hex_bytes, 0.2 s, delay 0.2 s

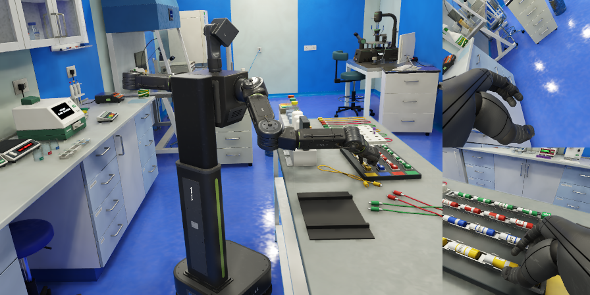R 544 564 1392, 2 82 57, 100 0 -4, 10, tips 13 24 104, 12 55 105, 5 37 60, -9 34 53, -18 33 49. L -286 479 2261, -1 100 0, 10 0 -99, 36, tips 13 -15 105, 20 -64 105, 6 -64 105, -8 -34 55, -18 -33 50. Base. Camera 614, -2 32 95, 100 6 0

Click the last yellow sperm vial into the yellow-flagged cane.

82E7FF81C7FB762801FFF80181C8017FD7CC8018008008008008008008008008008008008008008008008E0800800800800800800800800800800800800800800800800800800
